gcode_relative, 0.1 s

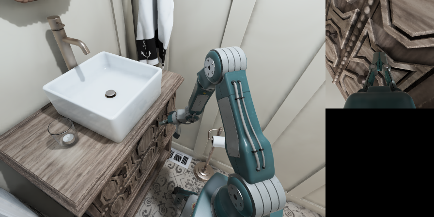R 462 -255 75, 74 17 -65, 44 60 67, 0. Camera 159 283 803, 34 -62 -70, -87 -50 2

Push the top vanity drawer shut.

G91 G1 X3.0 Y-0.5 Z-1.0
